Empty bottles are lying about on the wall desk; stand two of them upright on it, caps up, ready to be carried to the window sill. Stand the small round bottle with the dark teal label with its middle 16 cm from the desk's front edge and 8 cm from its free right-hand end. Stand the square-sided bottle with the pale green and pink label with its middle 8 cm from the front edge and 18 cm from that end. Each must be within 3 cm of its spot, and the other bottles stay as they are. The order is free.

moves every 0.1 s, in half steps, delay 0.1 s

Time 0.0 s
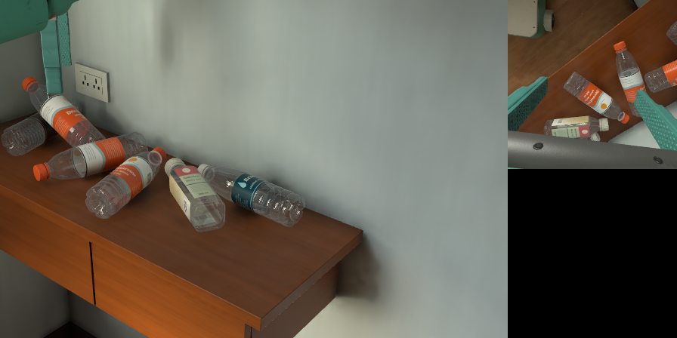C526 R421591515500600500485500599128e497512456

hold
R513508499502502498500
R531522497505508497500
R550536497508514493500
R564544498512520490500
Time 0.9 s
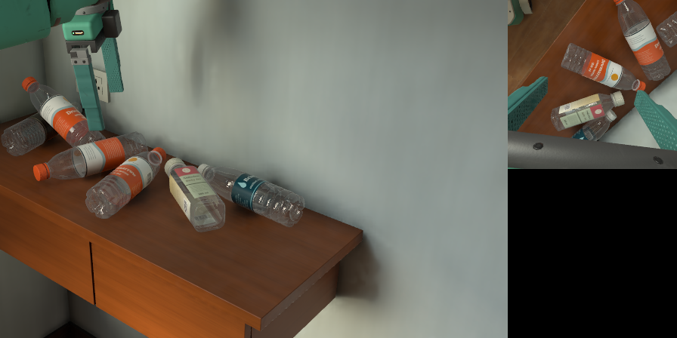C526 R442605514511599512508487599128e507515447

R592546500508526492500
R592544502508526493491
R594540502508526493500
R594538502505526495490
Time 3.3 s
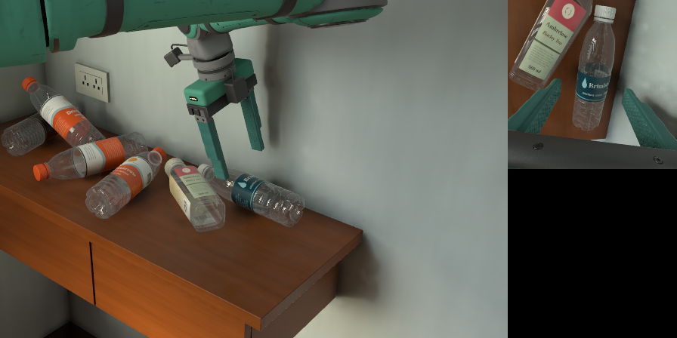C526 R498628517526596508561478576090e520528429

R505502497
R512520501
R516542503
R517560506
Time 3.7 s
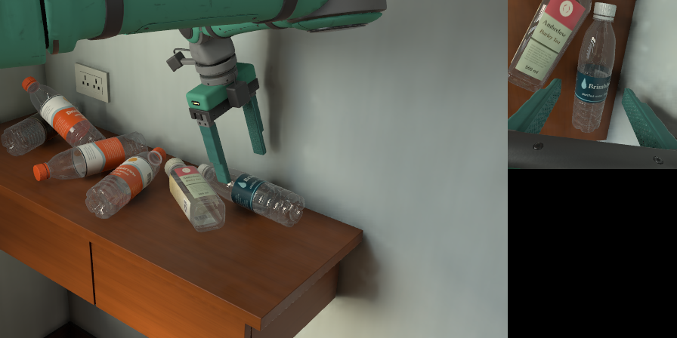C526 R500631517526596507562478576090e520529429

R519570506500500500487
R515560505
R511542505
R506522501
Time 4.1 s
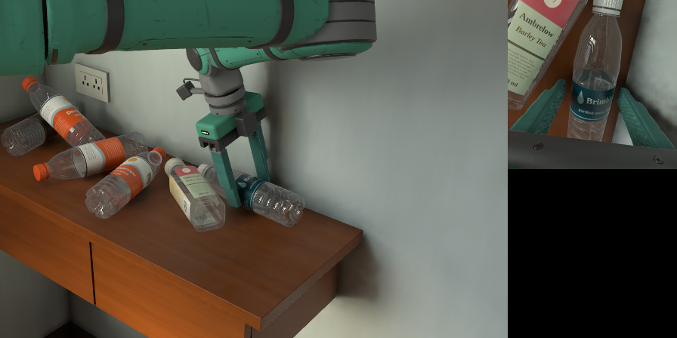C526 R503645518525596507562478576077e519538430

hold
R500500500
R500500500502500500481
hold
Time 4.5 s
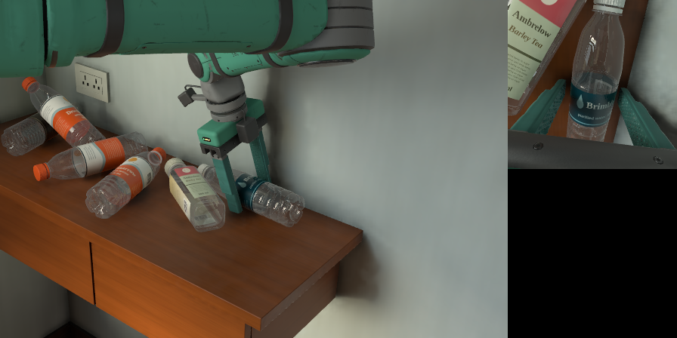C526 R504647518525596507562478576077e518540430

R500498500500500500500
R500498500500500500494
hold
R500500500
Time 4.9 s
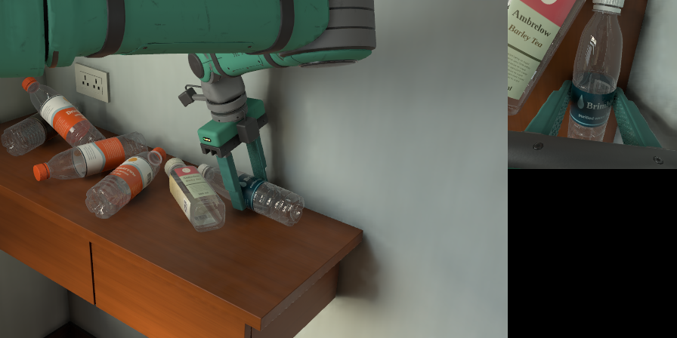C526 R504646518525596508562478575058e519540430

R500498500
R500478498500500500490
R503456497502500502500
R504458493505500507500
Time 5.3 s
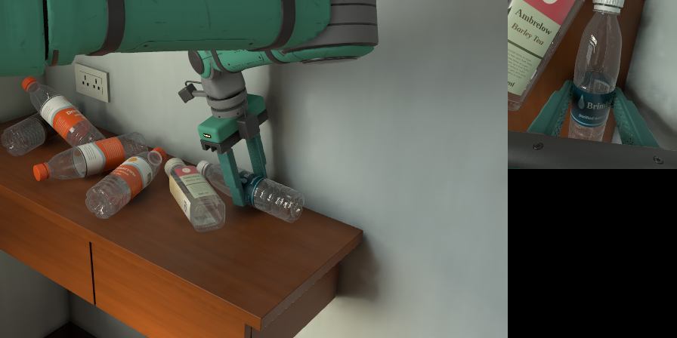C526 R504643518525596508562477575055e519538430

R503478495505500507503
hold
R498500500
hold
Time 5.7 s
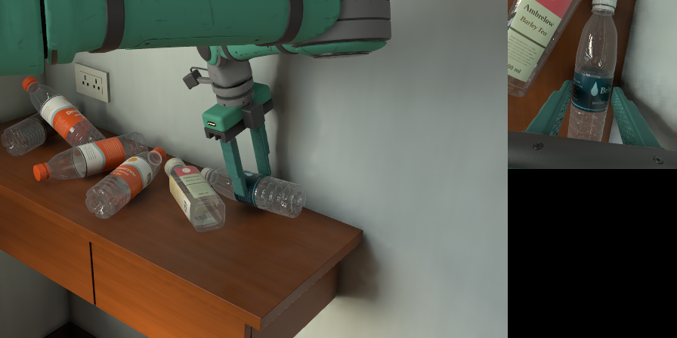C526 R504639517522597511562478575058e521535425

R500500500
R500500500
hold
R500500500500500500524
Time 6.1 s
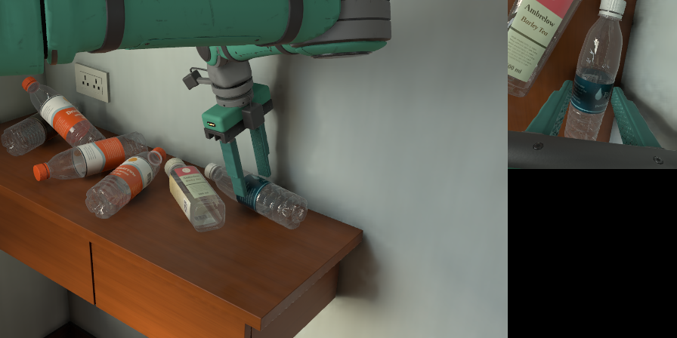C526 R504639517522597511562478575058e521535425

hold
hold
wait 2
R504508499502502500500
R508524500506508501496
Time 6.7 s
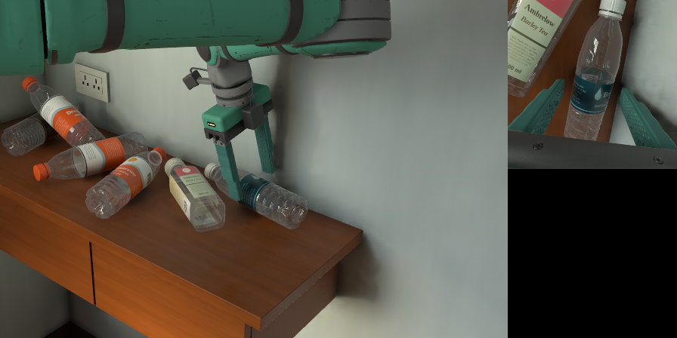C526 R504639517522597511562478575082e521536425

R512534503508510500500
R512536503508508500500
R508524502506504501500
R504510501502502500500
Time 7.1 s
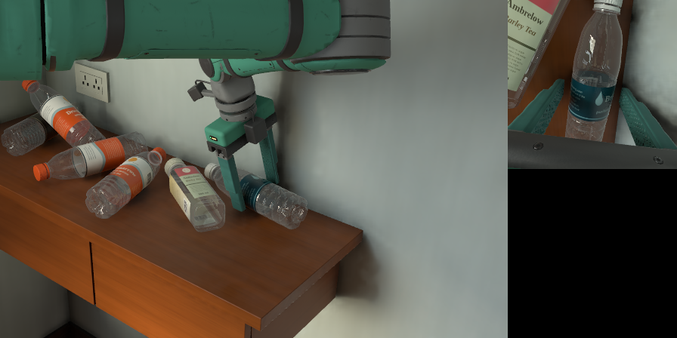C526 R506645518522596514567474570082e522540423

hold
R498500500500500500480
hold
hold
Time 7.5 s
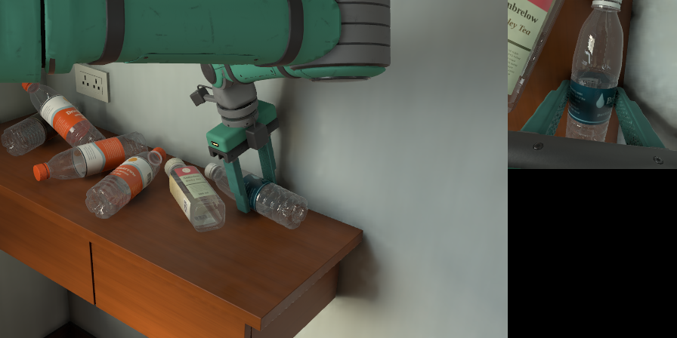C526 R507647518522596515568474569061e522541423

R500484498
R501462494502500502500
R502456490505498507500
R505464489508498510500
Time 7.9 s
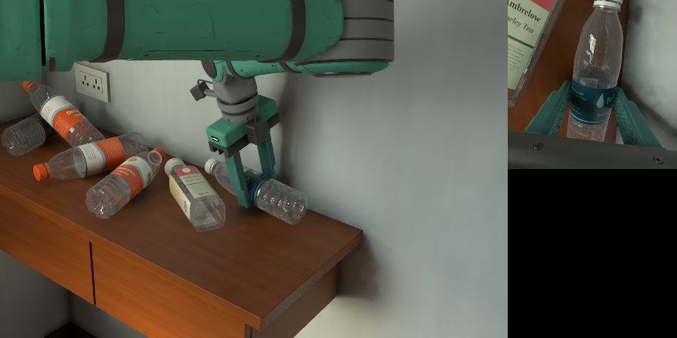C526 R507644517522596515568474569059e523539421

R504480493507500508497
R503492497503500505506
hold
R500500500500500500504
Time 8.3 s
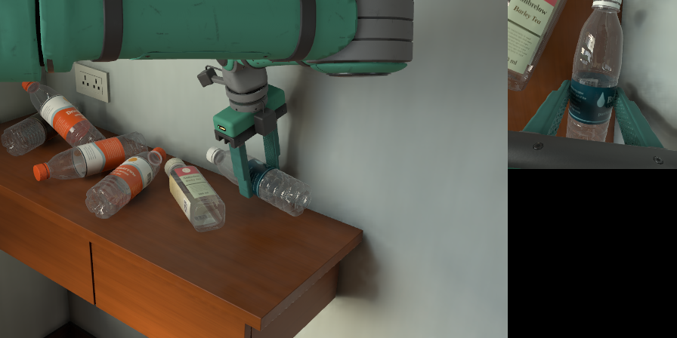C526 R507638516516597520569475568061e526537415

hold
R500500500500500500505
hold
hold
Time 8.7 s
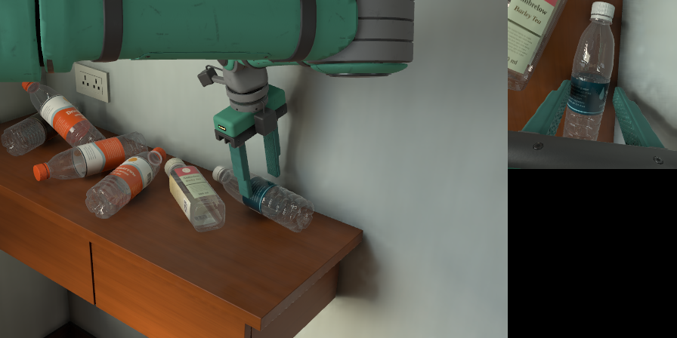C526 R507638516516597520569475568062e526537415

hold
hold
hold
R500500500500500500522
